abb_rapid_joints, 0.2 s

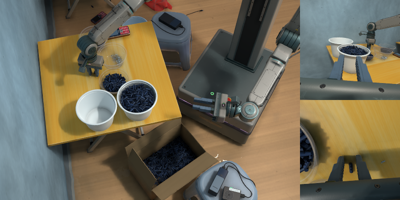R joints 18 27 49 27 -71 141, 516 -546 15, 0 0 -100, 35 -94 0, 24. L joints 0 -6 76 89 -69 75, 506 -12 182, 34 -94 0, -94 -34 0, 24. Torso joints 660. Camera 1253 252 1480, -44 -28 -85, -53 85 -1
T_ROB_R: MoveAbsJ [17.7,27.4,49.2,27.4,-70.9,141.2], vmax, fine, tool0;
T_ROB_R: g_MoveTo 24.0;
T_ROB_L: MoveAbsJ [-0.2,-6.1,75.7,89.2,-69.0,74.6], vmax, fine, tool0;
T_ROB_L: g_MoveTo 23.6;
Set_torso [659.9];

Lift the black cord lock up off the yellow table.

T_ROB_R: MoveAbsJ [18.0,27.2,48.1,27.2,-70.1,140.9], vmax, fine, tool0;
